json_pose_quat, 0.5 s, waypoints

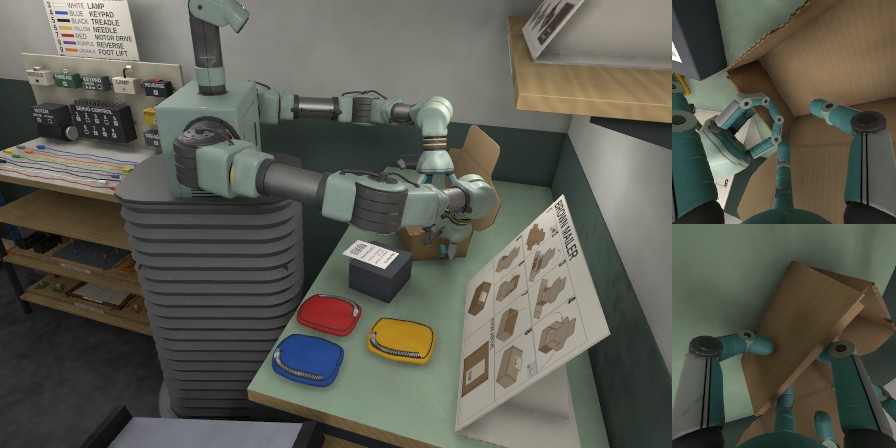R 586 -65 50, -8 56 -82, -11 81 57, 9, tips 0 -21 132, 6 5 133, -6 5 133. L 575 -13 123, 5 -33 -94, -12 93 -34, 113, tips 0 41 146, 97 -56 128, -35 -21 147. Base. Camera 304 -1028 645, 1 87 -49, 100 -1 1
{"right": {"position": [0.586, -0.065, 0.050], "rotation": [0.020, 0.065, -0.952, -0.298], "gripper": 0.009, "thumb": [0.000, -0.021, 0.132], "index": [0.006, 0.005, 0.133], "middle": [-0.006, 0.005, 0.133]}, "left": {"position": [0.575, -0.013, 0.123], "rotation": [0.013, -0.064, 0.983, -0.170], "gripper": 0.113, "thumb": [0.000, 0.041, 0.146], "index": [0.097, -0.056, 0.128], "middle": [-0.035, -0.021, 0.147]}, "base": [0.000, 0.000, 0.000]}

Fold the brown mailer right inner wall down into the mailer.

{"right": {"position": [0.586, -0.064, 0.050], "rotation": [0.020, 0.065, -0.952, -0.300], "gripper": 0.000, "thumb": [0.000, -0.017, 0.131], "index": [0.001, 0.000, 0.128], "middle": [-0.002, 0.001, 0.129]}, "left": {"position": [0.577, -0.020, 0.118], "rotation": [0.013, -0.065, 0.983, -0.171], "gripper": 0.114, "index": [0.100, -0.058, 0.124], "middle": [-0.036, -0.021, 0.147]}}
